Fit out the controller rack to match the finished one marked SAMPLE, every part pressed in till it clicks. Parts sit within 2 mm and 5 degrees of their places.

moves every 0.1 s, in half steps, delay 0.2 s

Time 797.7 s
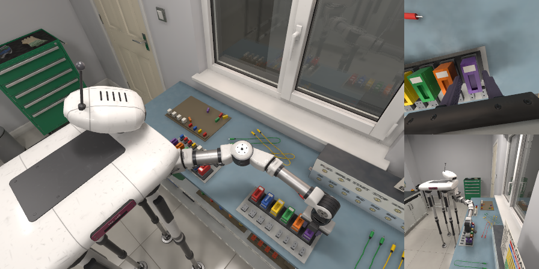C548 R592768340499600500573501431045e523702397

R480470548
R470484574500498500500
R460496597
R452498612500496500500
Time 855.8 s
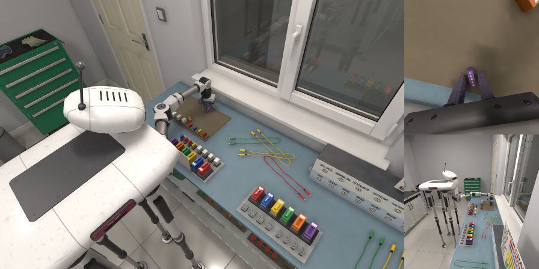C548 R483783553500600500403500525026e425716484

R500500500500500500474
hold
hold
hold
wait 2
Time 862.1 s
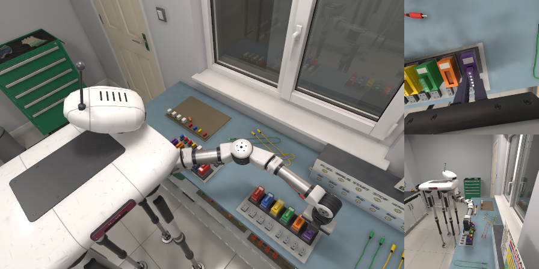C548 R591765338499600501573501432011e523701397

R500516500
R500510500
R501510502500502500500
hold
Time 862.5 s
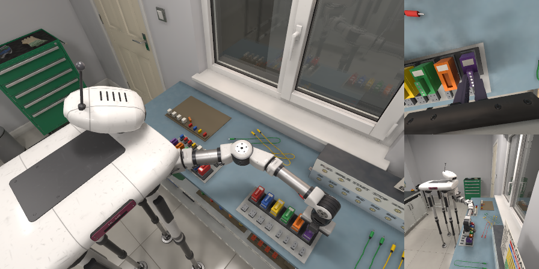C548 R591768338499600500573501432011e523703397

hold
R501506502
R501500502
hold
R501498502
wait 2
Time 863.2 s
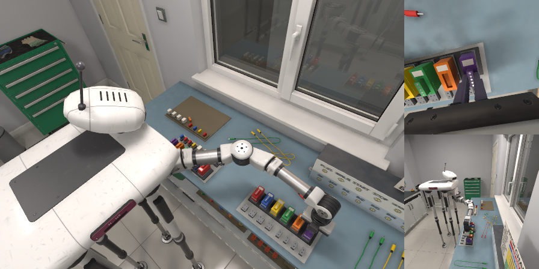C548 R591768338499600500573501431011e523703397

hold
R501498502500500500515
hold
hold
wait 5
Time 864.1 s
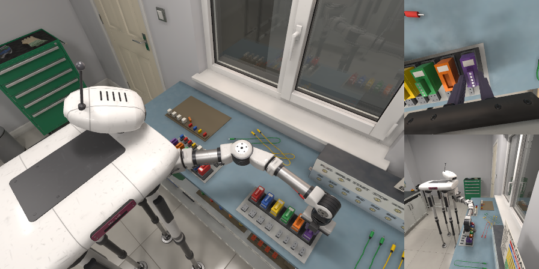C548 R591768338499600500573501431026e523703397

R499494498500500500510
R498486501
R497470503
R494458508
R481458521
R469466538
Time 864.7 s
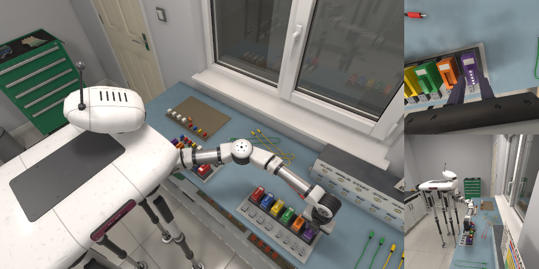C548 R590763338499600500573501431036e523700398

R453480562
R438490579
R424498596
R417498604
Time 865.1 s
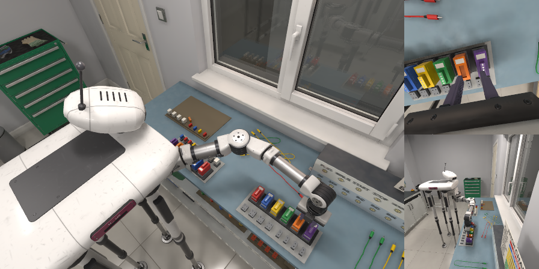C548 R583757348499600500573501431036e519694416

R414500607
R412500608501500502500
R412502608
R412502608e416492605
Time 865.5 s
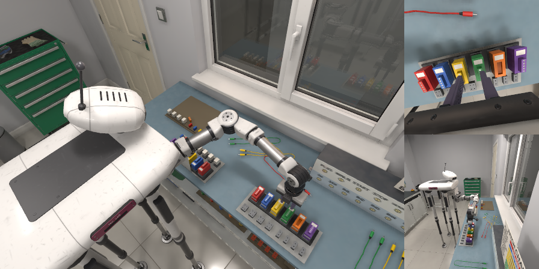C548 R566757369500600500573500431036e507689441

R412500608
R414500609
R415500608
R415502608
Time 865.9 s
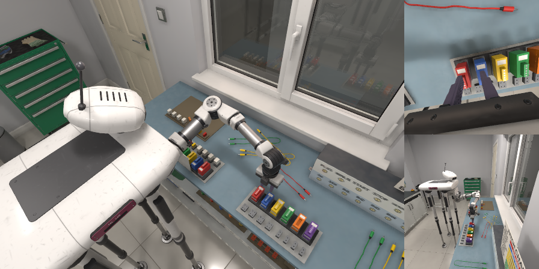C548 R548757391500600500573500431036e488687462

R414502607
R412500608
R414500609501502502500e362508549
R414500609
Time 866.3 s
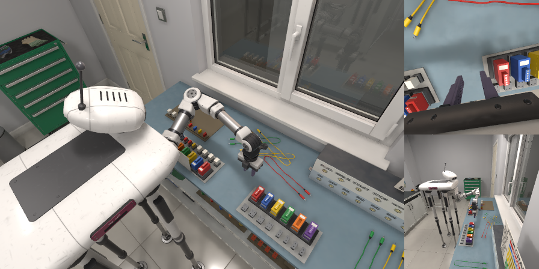C548 R530757412500600500573500431036e462686476

R415502608
R415500608
R415500608
R415500608
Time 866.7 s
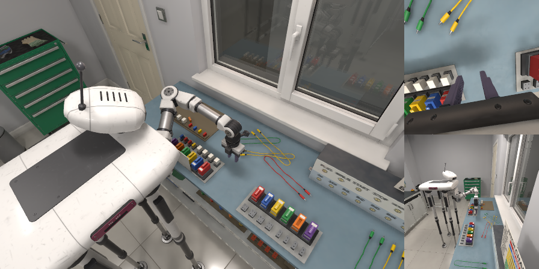C548 R512757435500600500572500431036e432688481

R415500608
R415500608
R417500607e387522466
R417500607
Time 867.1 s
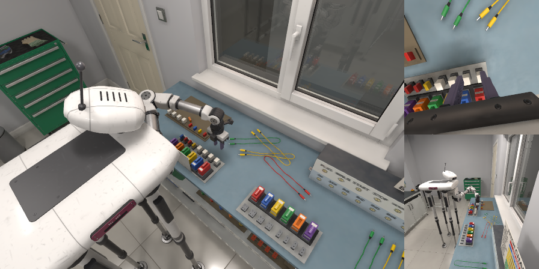C548 R494757457499600500572500431036e404691477

R414500607
R415500608
R415498608
R415498608503500500500
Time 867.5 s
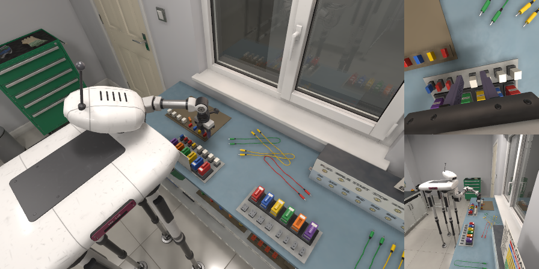C548 R476757479499600499572500431036e385694468

R415500608
R415500608
R415500608
R415500608
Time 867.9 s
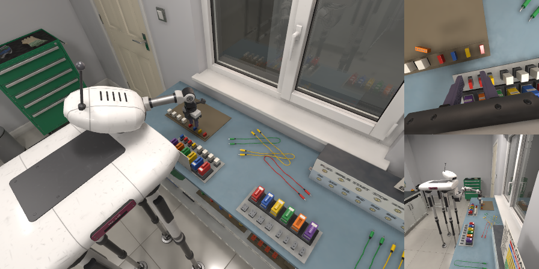C548 R458757501500600500572500431036e376696462

R415500608
R415498608
R415498608
R418502608
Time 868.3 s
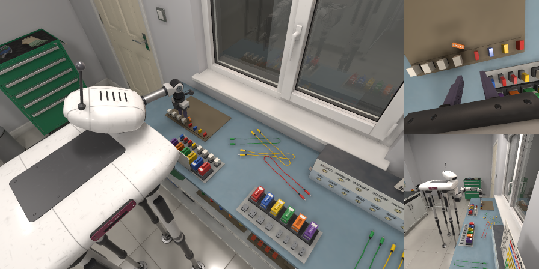C548 R440757523500600500572500431036e374698461

R423512602
R429524594
R443542575
R459556557
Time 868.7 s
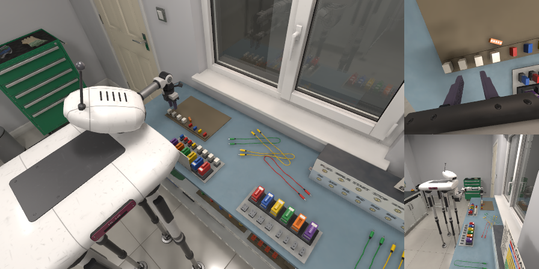C548 R423758544500600499572499431036e380701466

R477554535
R491544520
R499526508
R503514503
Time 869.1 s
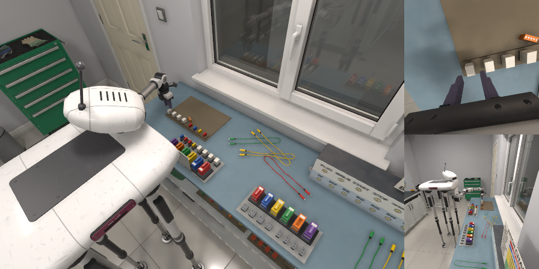C548 R415768554500600499572500431036e384707469

hold
hold
hold
hold
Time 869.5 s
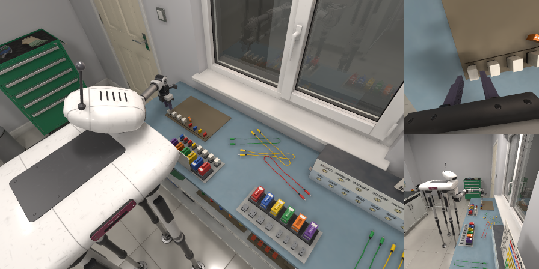C548 R415771554500600500572500431036e384708469

R499502498
R500504497
R499508496
R501510494
R499510496
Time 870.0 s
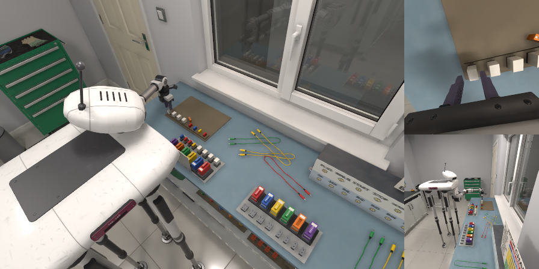C548 R415772554500600500572500431036e383708469

R500512497
R499522498
R499532498
R500530500
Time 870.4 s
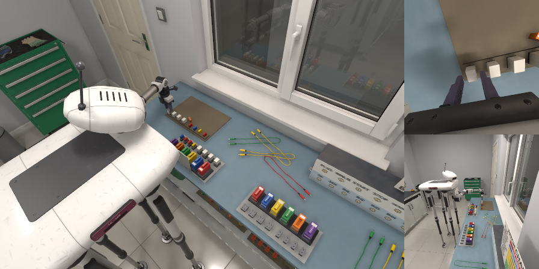C548 R415775553500600500572500431036e383710469

R500522500
R500512500
R500508500
hold
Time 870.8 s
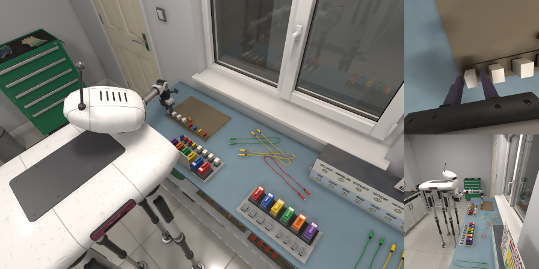C548 R414780553500600500572500431036e383712469

hold
hold
R500500500500500500464
hold
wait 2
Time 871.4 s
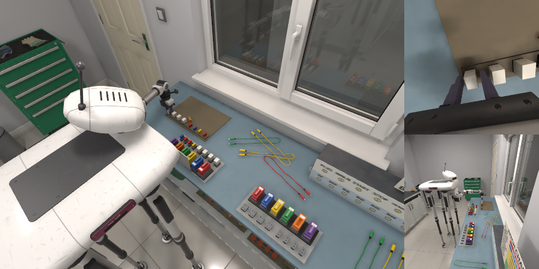C548 R414780553500600500572500431036e383712469

hold
hold
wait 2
R500492500
R500484500
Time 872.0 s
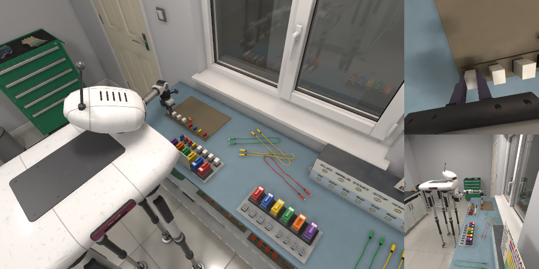C548 R414780553500600500572500431021e383712469

R500464500
R502444499
R509424492e495468494
R520414484
